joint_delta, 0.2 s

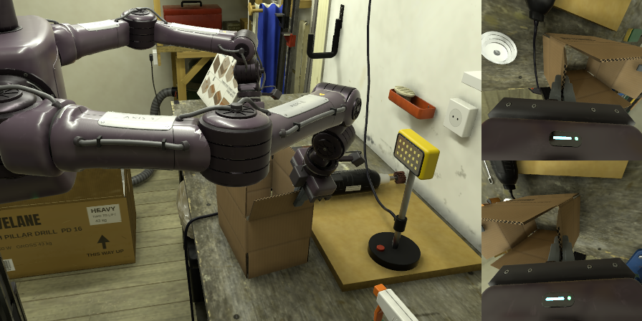R joints 89 26 -95 61 -74 23 -54, 593 -102 230, -8 40 -91, 0 -92 -40, 3. L joints 92 35 -100 62 -74 28 -60, 593 182 231, -7 -41 -91, 0 -91 41, 3. Torso joints 929. Base. Camera 191 -799 765, 31 82 -48, 94 -34 1

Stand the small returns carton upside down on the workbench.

R493510507513514495508497 L494504504505510498504497 B500500500
